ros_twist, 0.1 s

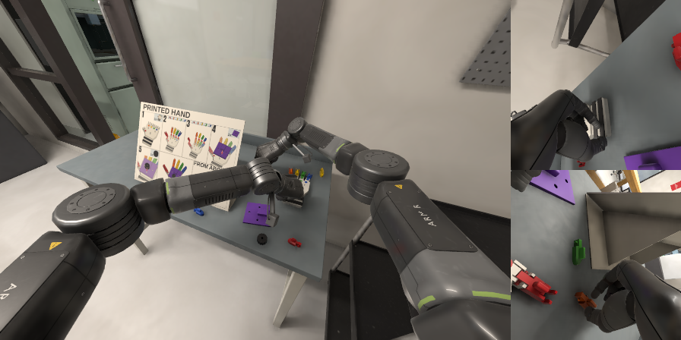R 697 -203 26, 42 10 -90, -23 97 0, 6, tips 15 32 124, 15 62 125, 6 44 74, -10 41 66, -22 39 60. L 508 -233 26, 48 -7 -87, 12 99 -1, 5, tips 15 -32 125, 15 -62 125, 6 -44 74, -10 -40 66, -21 -40 60. Base. Head -14 32. Camera 143 -23 471, 76 -20 -62, -24 -97 3

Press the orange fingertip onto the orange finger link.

right_twist: {linear: {x: 0.003, y: 0.001, z: -0.005}, angular: {x: 0.00, y: 0.00, z: 0.00}}
right_gripper: {position: 0.006}
right_thumb: {thumb_x: 0.000, thumb_y: 0.000, thumb_z: 0.000}
right_index: {index_x: 0.000, index_y: 0.000, index_z: 0.000}
right_middle: {middle_x: 0.000, middle_y: 0.000, middle_z: 0.000}
right_ring: {ring_x: 0.000, ring_y: 0.000, ring_z: 0.000}
right_little: {little_x: 0.000, little_y: 0.000, little_z: 0.000}
left_twist: {linear: {x: 0.000, y: 0.000, z: 0.000}, angular: {x: 0.00, y: 0.00, z: 0.00}}
left_gripper: {position: 0.005}
left_thumb: {thumb_x: 0.000, thumb_y: 0.000, thumb_z: 0.000}
left_index: {index_x: 0.000, index_y: 0.000, index_z: 0.000}
left_middle: {middle_x: 0.000, middle_y: 0.000, middle_z: 0.000}
left_ring: {ring_x: 0.000, ring_y: 0.000, ring_z: 0.000}
left_little: {little_x: 0.000, little_y: 0.000, little_z: 0.000}
cmd_vel: {linear: {x: 0.000, y: 0.000}, angular: {z: 0.00}}
head: {pan: 0.00, tilt: 0.00}
